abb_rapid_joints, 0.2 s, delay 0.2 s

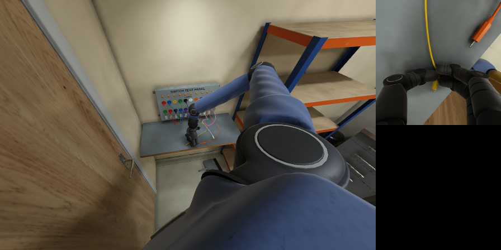R joints 78 69 -120 103 -48 -9 -52, 556 -532 1, 0 7 -100, -99 14 1, 0, tips 0 -11 156, 15 4 157, -15 10 159. Torso joints 919. Base. Head -44 46. Camera 112 -66 915, 49 -48 -73, -70 -72 0
MoveAbsJ [77.7,69.1,-120.1,102.6,-47.8,-9.5,-52.4], vmax, fine, tool0;
g_MoveTo 0.0;
Set_thumb [0.0,-11.5,156.3];
Set_index [15.2,4.5,157.3];
Set_middle [-15.2,10.5,159.2];
Set_torso [919.0];
Set_base [0.0,0.0,0.0];
Set_head [-44.2,46.3];

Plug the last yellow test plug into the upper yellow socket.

MoveAbsJ [77.6,69.1,-120.2,102.6,-47.8,-9.5,-52.4], vmax, fine, tool0;
Set_thumb [0.0,-0.5,149.5];
Set_index [15.2,-0.7,153.4];
Set_middle [-15.2,-0.7,153.4];
